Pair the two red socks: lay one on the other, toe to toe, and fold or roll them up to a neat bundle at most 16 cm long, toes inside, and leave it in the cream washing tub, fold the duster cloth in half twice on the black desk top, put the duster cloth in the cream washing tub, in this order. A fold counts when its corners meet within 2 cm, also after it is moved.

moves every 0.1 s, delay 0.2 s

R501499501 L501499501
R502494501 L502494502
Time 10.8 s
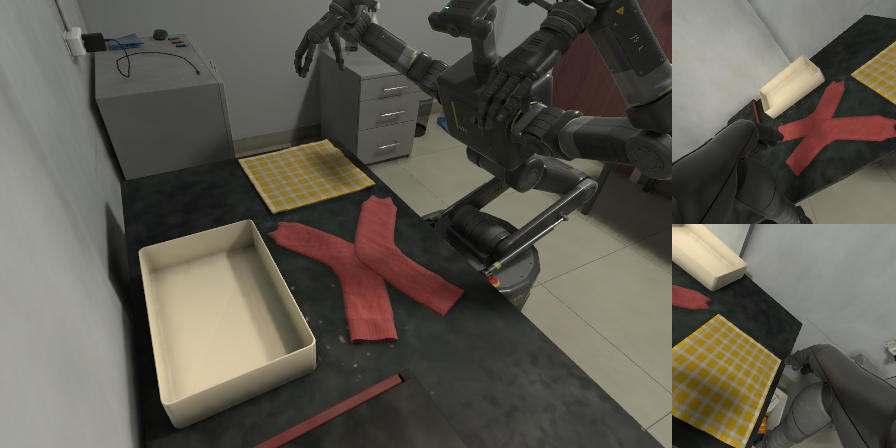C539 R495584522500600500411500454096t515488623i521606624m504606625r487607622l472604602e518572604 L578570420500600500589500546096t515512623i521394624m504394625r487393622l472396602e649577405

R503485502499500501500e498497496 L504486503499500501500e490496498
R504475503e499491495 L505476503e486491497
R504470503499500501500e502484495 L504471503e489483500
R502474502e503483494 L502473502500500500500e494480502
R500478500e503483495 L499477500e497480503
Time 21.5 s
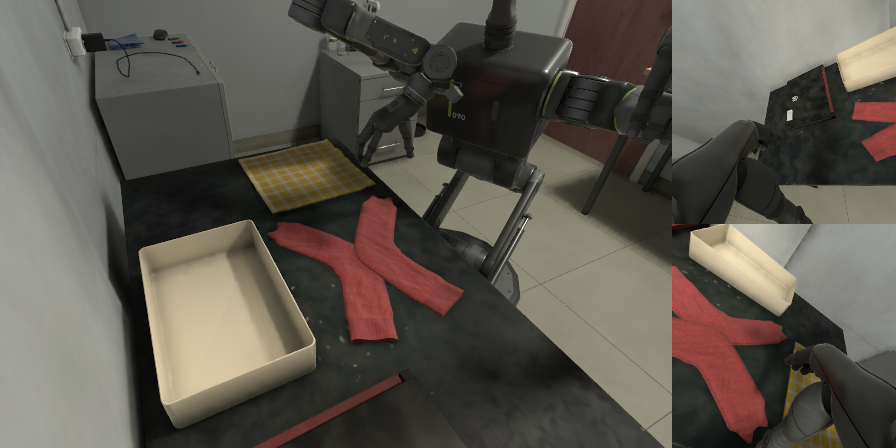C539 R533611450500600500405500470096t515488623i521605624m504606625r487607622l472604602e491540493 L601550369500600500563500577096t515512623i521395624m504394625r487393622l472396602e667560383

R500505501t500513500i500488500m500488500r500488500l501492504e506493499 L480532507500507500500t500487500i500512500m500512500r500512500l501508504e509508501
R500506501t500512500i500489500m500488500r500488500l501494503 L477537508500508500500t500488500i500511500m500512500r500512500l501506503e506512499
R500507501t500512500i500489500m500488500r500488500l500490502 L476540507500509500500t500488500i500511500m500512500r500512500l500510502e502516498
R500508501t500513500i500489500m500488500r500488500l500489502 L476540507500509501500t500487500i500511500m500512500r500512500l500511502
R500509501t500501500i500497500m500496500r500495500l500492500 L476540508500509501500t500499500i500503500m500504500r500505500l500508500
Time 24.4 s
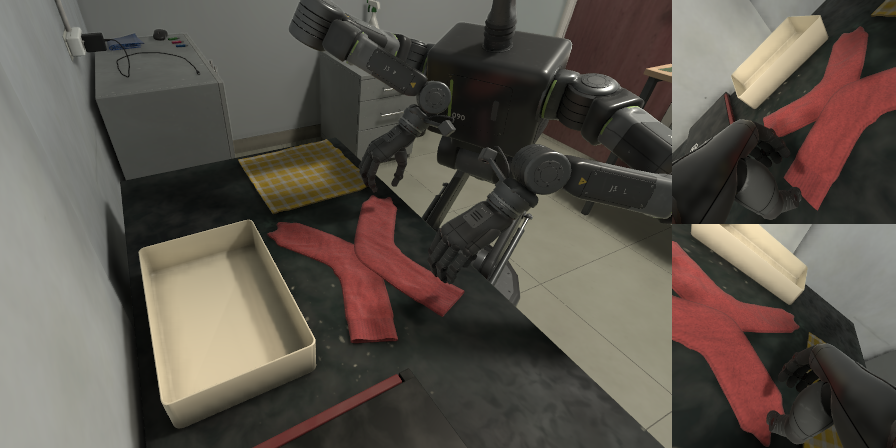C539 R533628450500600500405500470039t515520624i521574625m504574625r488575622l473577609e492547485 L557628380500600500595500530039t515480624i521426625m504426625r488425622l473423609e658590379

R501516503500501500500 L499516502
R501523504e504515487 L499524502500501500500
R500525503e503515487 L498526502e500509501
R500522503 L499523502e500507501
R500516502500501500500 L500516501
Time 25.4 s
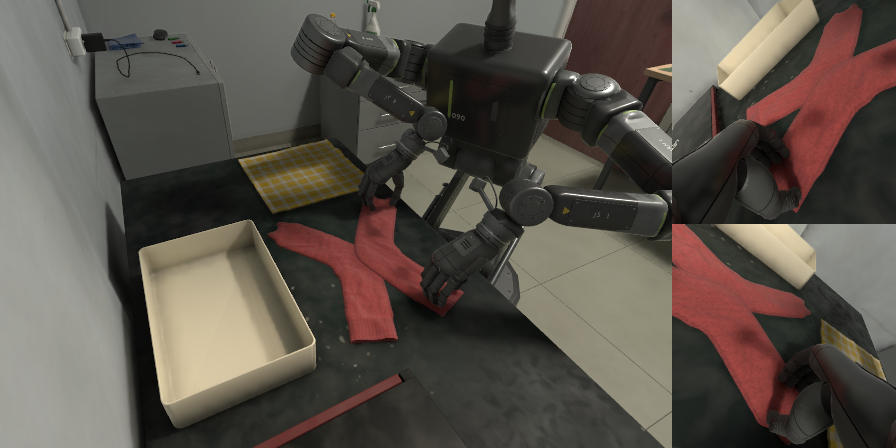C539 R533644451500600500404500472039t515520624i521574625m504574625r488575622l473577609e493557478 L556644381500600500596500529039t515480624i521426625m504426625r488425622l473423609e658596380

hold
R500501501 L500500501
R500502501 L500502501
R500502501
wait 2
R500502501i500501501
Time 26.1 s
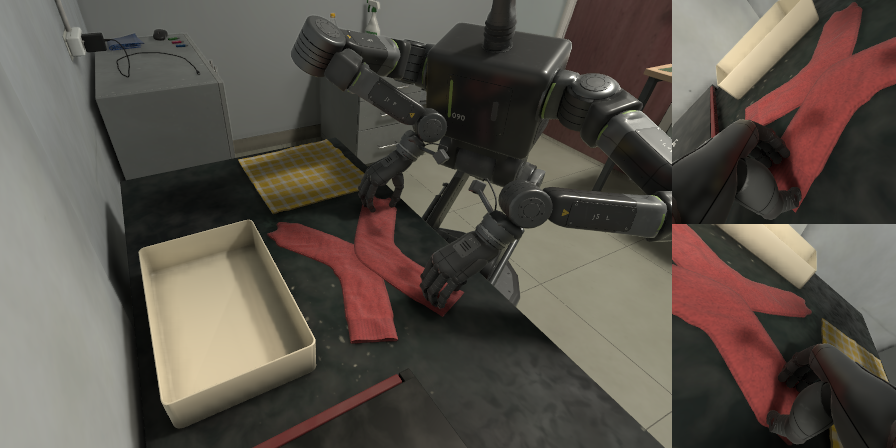C539 R533645451500600500404500472039t515520624i521574625m504574625r488575622l473577609e493558477 L556645381500600500596500529039t515480624i521426625m504426625r488425622l473423609e658597380

R500503501t500499501
R500504501m500501501 Lt501500500
Lm500499500
Lm500499501
Rt501499500i501502500
hold
Li500499501
Rm500502501 Lt500501501
Rt501499500 L500502501
Ri501503500 L500503501m500498500
L500504501t500500499
Rt501498501i500503501
Ri500502501
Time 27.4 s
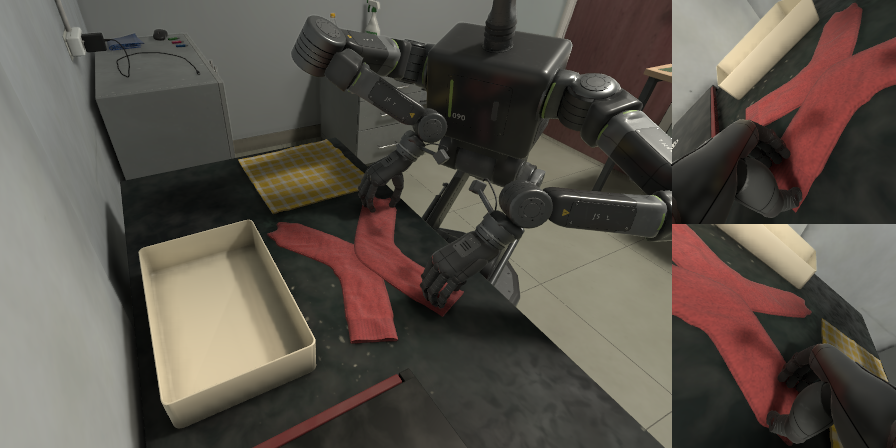C539 R533645451499600500404499472040t515520624i522575625m504574625r488575622l473577609e493558477 L556645381499600500596501529040t515481624i521427626m504425625r488425622l473423609e658597380

Li501498500
Rt501502500i500498500m500498501r500497500l500497500 Lt500498501i500504500m500502501r500503500l500503500
Rt501505500i500495500m500496500r500495500l500495500 Lt500496501i500506500m500504501r500505500l500505500
Ri500495500m500495500r500495500l500495500 Lm500505500r500505500l500505500
Rt500506500i500495500m500495500r500495500l500495500 Lt500494500i500507500m500506500r500505500l500505500
Rt500506500i500495500m500495500r500495500l500495500 Lt500493500i500506500m500506500r500505500l500505500
Rt500506500i500495500m500495500r500495500l500495500 Li500507500m500505500r500505500l500505500
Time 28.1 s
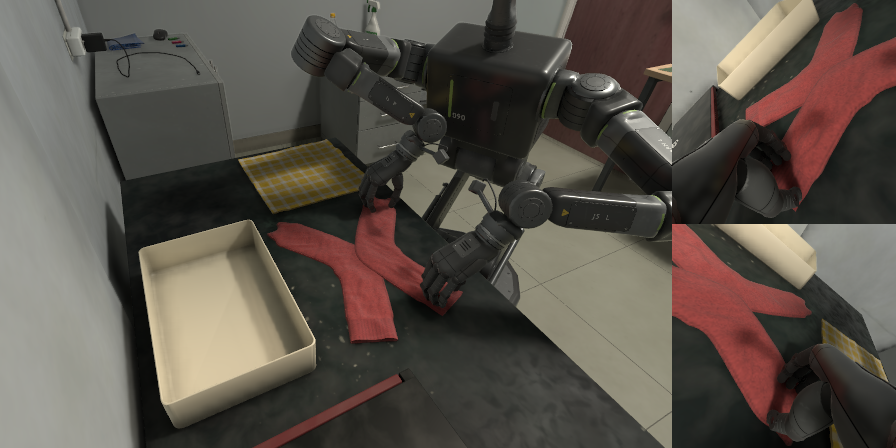C539 R533645451500600500404499472035t515521625i521572626m504571625r488571622l472573609e493558478 L556645381499600500596501529035t515480625i521431626m504429626r488429622l472427609e658597380

Rt500506500i500494500m500495500r500495500l500495500 Lt500493500i500507500m500505500r500505500l500505500
Rt501507499i500494500m500495500r500495500l500495500 Lt500492499i500507499m500505500r500505500l500505500
Rt501507499i500494500m500495500r500495500l500495500 Lt500492499i500507499m500505500r500505500l500505500
Rt501506500i500494500m500496501r500495500l500495500 Lt501493500i500507500m500505500r500505500l500505500
Rt500504500i500496500m500496500r500495500l500495500 Lt501495500i500505500m500505500r500505500l500505500
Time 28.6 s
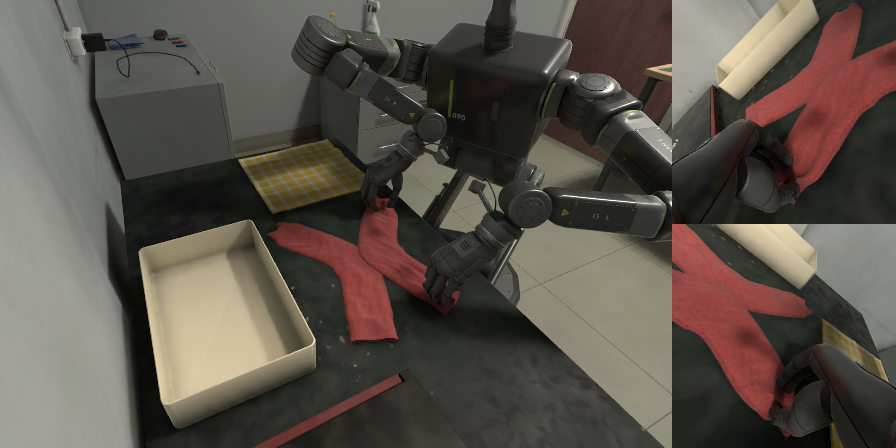C539 R533645451500600499404500472022t514527625i521565626m504563625r488563622l472565609e493558478 L556645381499600500596501529019t514473625i521440626m504437625r488437622l472435609e658597380

Rt500505500i500501500m500495500r500494500l500495500 Lt501494500i500506500m500505500r500505500l500505500
Rt500506500i500502500m500495500r500494500l500495500 Lt500493499i500507499m500505500r500505500l500505500
Rt500506500m500495500r500494500l500495500 Li500507499m500505500r500505500l500505500
Rt500506500m500495500r500494500l500495500 Lt500494500m500505500r500506500l501505500
Rt500507499m500495500r500494500l501494500 Lt500499500m500505500r500506500l501506500
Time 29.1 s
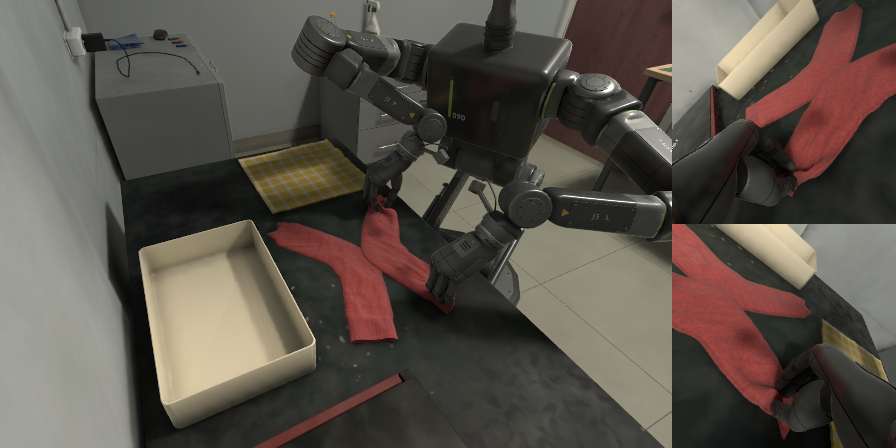C539 R533645451500600499404500472009t515535625i521562625m504556625r488554622l472556609e493558478 L556645381499600500596501529002t515464625i521449626m504446625r488445622l472444609e658597380

Rt500503499m500495500l501495500 Li500502499m500506499r500505500l500505500
Rm500497500 Lt501487496i499506498m500503498
Rt502518494i500492498m500496498r500504499l500503500 Lt503470488i498514494m501506496
Rt505534484i499484494m501493496 Lt506456476i497523488m501510493
R501502502t507543473i499479490m501489493r500504500 L501502501t507453472i497526486m501512493
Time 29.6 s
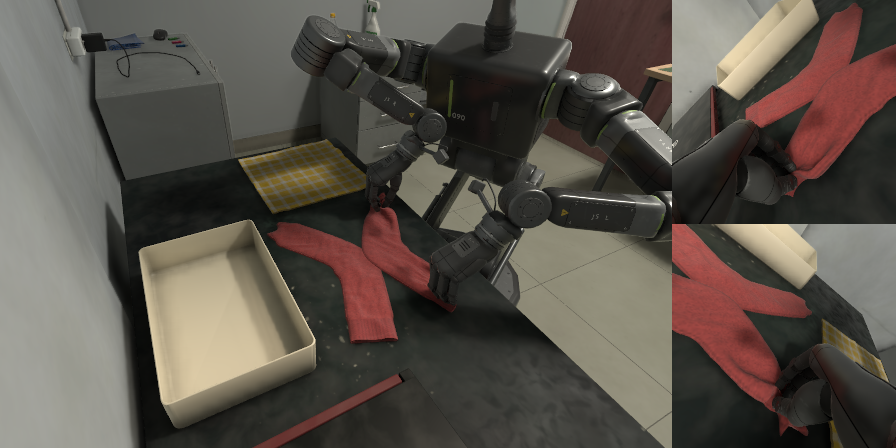C539 R533645451500600500404500472002t514538625i521561625m504551625r488547622l473549609e493558478 L556645381500600500596500529000t515465625i521449626m504450626r488452622l472451609e658597380

R500494502500498500500t506540474 L501494501500498500500
R499484501500496500500 L500484501500496500500
R496472500500494500500 L498471501499495500500t507454472i497527486m501513493
R491465499500493500500i499479491r500499500l500499500e491472528 L496463502499493500500
R480464495500492500500e487473540 L493463502500492500500t507454472
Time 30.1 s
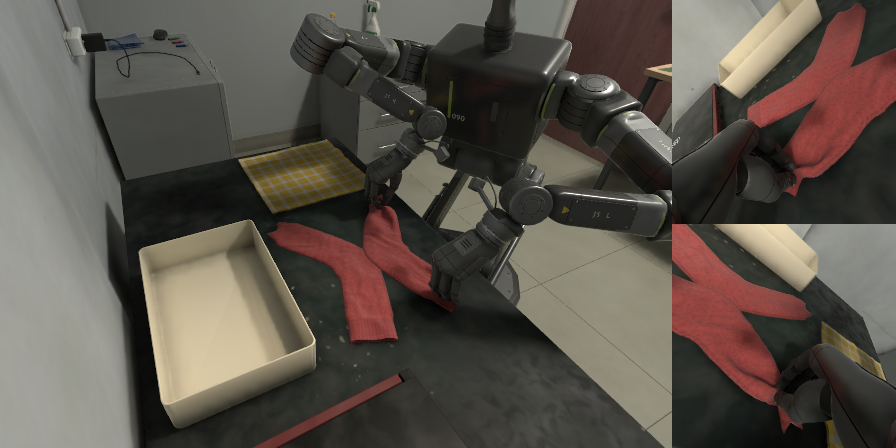C539 R533642451500600500405500469000t515545623i520558624m505552625r488552622l472553609e493556479 L556642381500600500595500532000t515462625i521448626m504449625r488453622l472451609e658596379

R470465491500491500500m500487493e482481549 L489465502500491500500i497528485
R464469489500491500500t504535476i491483491m500486493r500499500e481490551 L486469502500491500500
R462471487499491500500i490485493l500499500e485492549 L485470502500491500500
R463473488500491500500t506533477i494482491 L486473502500491500500
R466475489500492500500t506533478i498477490 L488475501500492500500
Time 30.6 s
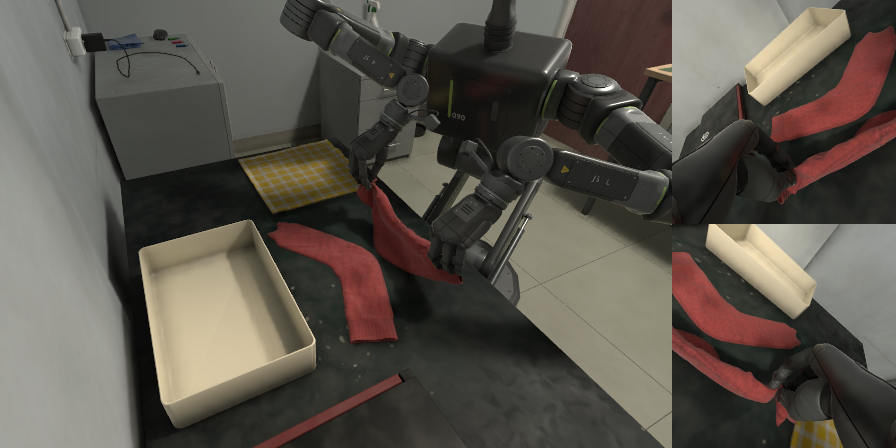C539 R521624447500600500411500455000t516551621i526556624m504553625r488551622l472552609e485544501 L552624381500600500589500545000t515462625i521448626m507449625r488453622l472451609e650589377

R473479491500494500500i499476489 L491479501500494500500
R481485494500495500500m499484492 L493486501500496500500
R491492497t505533477 L497492501
hold
R501499501499500501500
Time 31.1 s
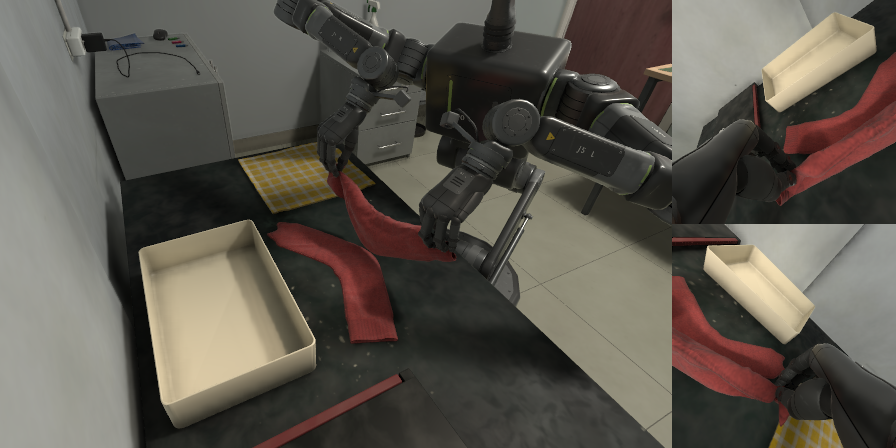C539 R504612441500600501417501444000t516551621i521561626m506554626r488550622l472552609e481544518 L545612382500600500583500556000t515462625i521448626m507449625r488453622l472451609e641584376

hold
hold
hold
hold
R501500500 L501500500e500497500
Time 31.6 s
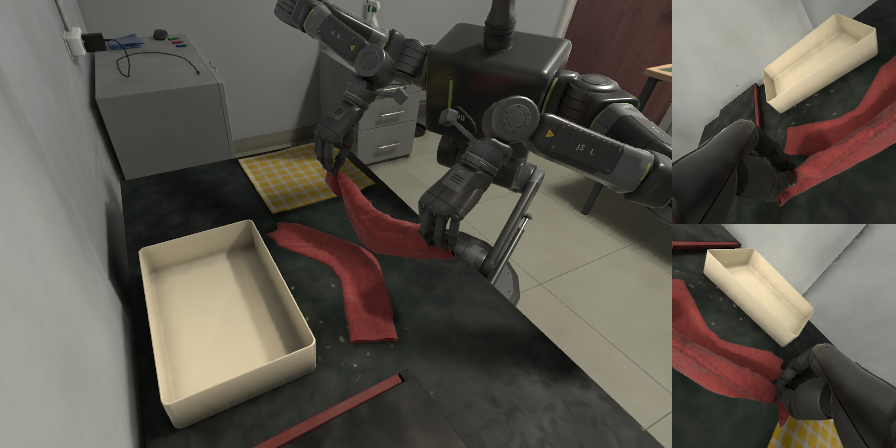C539 R504612441500600500418500443000t516551621i521561626m506554626r488550622l472552609e481544519 L545612382500600500582500557000t515462625i521448626m507449625r488453622l472451609e640583376

L501501500
hold
R501499500
hold
hold
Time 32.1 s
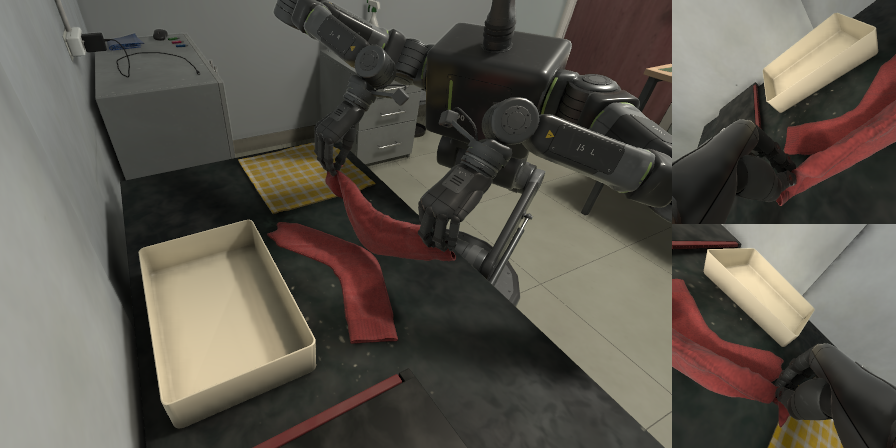C539 R504612441500600500418500443000t516551621i521561626m506554626r488550622l472552609e481544519 L545612381500600500582500557000t515462625i521448626m507449625r488453622l472451609e641583376

hold
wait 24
R495507497500498500500 L495507497500501500500
R488516493500495500500 L489515493500503500500
R481523489500491500500e493516502 L481523488500505499500
R476525485500488500500e492518504 L476525485500507500500
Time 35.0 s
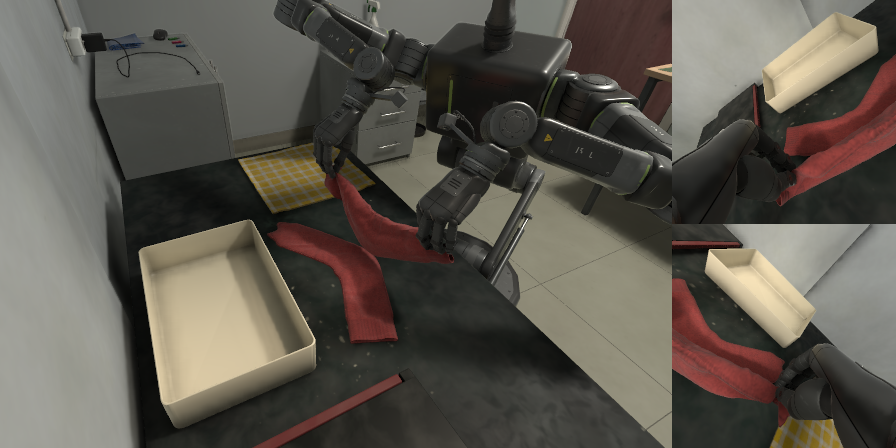C539 R502615439500600500420500440000t516551621i521561626m506554626r488550622l472551609e479547519 L543616380500600500584500555000t515462625i521448626m507449625r488453622l472451609e639585376

R473525483500485500500e492520504 L473525483500509500500
R472522482499483500500e493518505 L472522482499510500500
R472519483499482500500 L473519483499510501500
R474518484499482500500 L475519484500511501500
R476517485499482500500 L476518484500511501500
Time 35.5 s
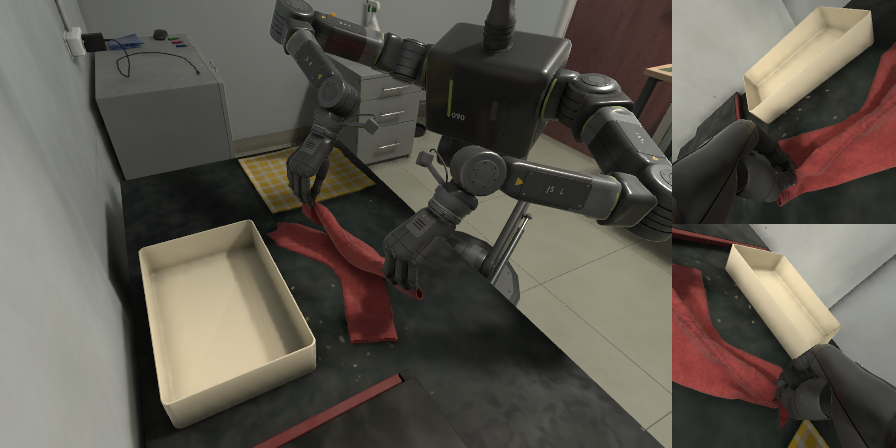C539 R489627431500600500436500423000t516551621i521561626m506554626r488550622l472551609e476554520 L530627371501600500591499542000t515462625i521448626m507449625r488453622l472451609e631589377

R478516486499483500500 L478517486500510501500
R481518488499485501500 L482517489499509501500
R487519491499488501500 L488518492499508501500
R495519496500492500500 L495519496
R502516501e499507495 L501516500500501500500
